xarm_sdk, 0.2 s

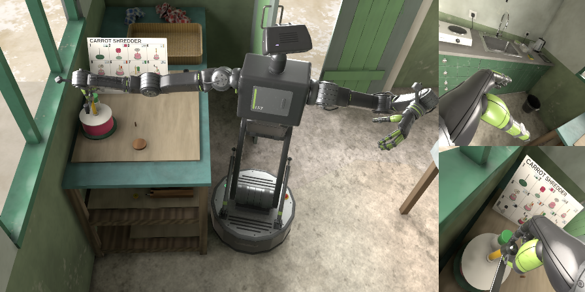R 74 -850 229, 1 -4 -100, -98 -18 0, 11, tips 15 29 124, 16 64 125, 7 45 63, -10 43 56, -22 42 51. L 232 414 457, 12 -86 -50, -99 -14 1, 96, tips 15 12 123, 21 -106 124, 4 -106 125, -13 -107 122, -28 -104 102. Base. Camera 1361 -8 1575, -64 -10 -77, -19 98 3
right.set_servo_cartesian([73.6, -850.3, 228.5, 179.9, -2.5, -79.5])
right.set_gripper_position(93)
right.move_thumb(15.3, 28.9, 123.7)
right.move_index(15.5, 64.0, 124.8)
right.move_middle(6.7, 44.9, 62.6)
right.move_ring(-10.4, 42.8, 56.0)
right.move_little(-21.8, 41.8, 51.1)
left.set_servo_cartesian([231.6, 413.7, 456.8, 179.0, -59.9, -81.1])
left.set_gripper_position(850)
left.move_thumb(15.0, 12.0, 123.1)
left.move_index(21.1, -105.7, 124.2)
left.move_middle(4.0, -106.2, 125.3)
left.move_ring(-12.6, -106.9, 121.5)
left.move_little(-28.1, -104.4, 102.2)
base.move(0.0, 0.0, 0.0)

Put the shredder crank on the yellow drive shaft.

right.set_servo_cartesian([75.0, -851.2, 227.3, 180.0, -2.5, -79.6])
right.set_gripper_position(0)
right.move_thumb(17.6, 55.4, 113.8)
right.move_index(20.2, 38.0, 114.6)
right.move_middle(6.6, 44.6, 63.3)
right.move_ring(-10.6, 43.1, 55.7)
right.move_little(-21.4, 41.7, 51.1)
left.set_servo_cartesian([231.4, 413.3, 456.9, 179.1, -59.9, -81.2])
base.move(0.0, 0.1, 0.0)
